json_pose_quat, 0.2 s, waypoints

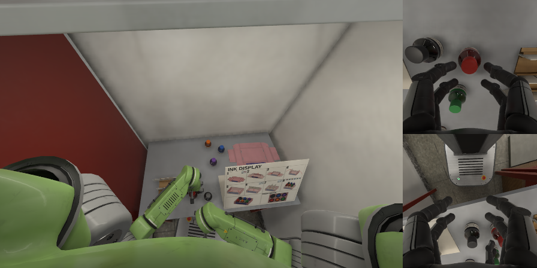R 131 -13 76, 0 0 -100, 1 100 0, 60, tips 18 -38 147, 18 37 147, -18 37 147, -18 -38 147. L 270 82 59, 0 0 -100, -20 98 0, 48, tips 18 32 146, 18 -32 147, -18 -30 147, -18 30 146. Base. Camera 101 9 879, 56 7 -82, 13 -99 0
{"right": {"position": [0.131, -0.013, 0.076], "rotation": [0.001, 0.004, 1.000, 0.001], "gripper": 0.060, "thumb": [0.018, -0.038, 0.147], "index": [0.018, 0.037, 0.147], "middle": [-0.018, 0.037, 0.147], "ring": [-0.018, -0.038, 0.147]}, "left": {"position": [0.270, 0.082, 0.059], "rotation": [0.002, -0.098, 0.995, -0.001], "gripper": 0.048, "thumb": [0.018, 0.032, 0.146], "index": [0.018, -0.032, 0.147], "middle": [-0.018, -0.030, 0.147], "ring": [-0.018, 0.030, 0.146]}, "base": [0.000, 0.000, 0.000]}

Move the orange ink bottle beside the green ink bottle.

{"right": {"position": [0.131, -0.014, 0.076], "rotation": [0.000, 0.000, 1.000, 0.000], "index": [0.018, 0.038, 0.147], "middle": [-0.018, 0.038, 0.147]}, "left": {"position": [0.270, 0.082, 0.079], "rotation": [-0.003, -0.102, 0.995, -0.001], "gripper": 0.049, "middle": [-0.018, -0.031, 0.147], "ring": [-0.018, 0.032, 0.147]}, "base": [0.000, 0.000, -0.001]}
